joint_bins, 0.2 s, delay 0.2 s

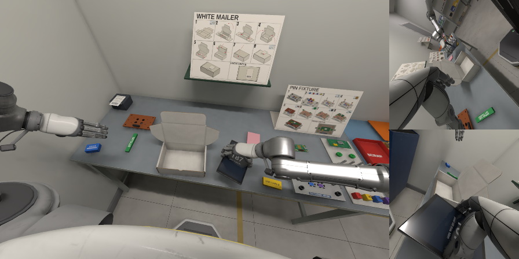R joints 48 64 -86 128 36 -32 22, 468 -136 928, 5 3 -100, 34 94 4, 104, tips 8 -14 131, 25 120 130, 7 120 131, -11 120 129. L joints 53 122 -82 124 157 -31 -122, 396 500 1099, 47 7 -88, -14 99 0, 104, tips 9 10 133, 25 -111 135, 7 -113 135, -11 -113 132. Torso joints 855. Base. Head 10 50. Camera 129 13 1548, 63 11 -77, 17 -99 0

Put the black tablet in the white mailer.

104 104 133 142 87 88 152 253 128 128 128 128 128 128 128 128 128 129 127 128 128 128 128 128 128 128 128 255 128 128 128 128 128 128 128 128 128 128 128 128 128 128 128 128 128 128
